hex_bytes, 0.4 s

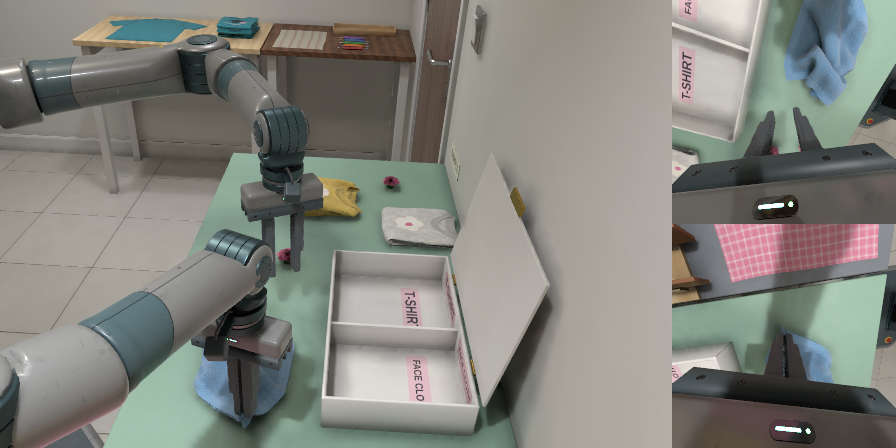R -106 684 575, -1 100 0, -94 -1 33, 4. L -71 621 833, 0 100 0, -92 0 -40, 34. Base. Camera 723, 2 54 84, 100 -4 0

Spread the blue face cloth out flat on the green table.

8AB7347FC8148095B0FFF800800800800800800BB2800800800
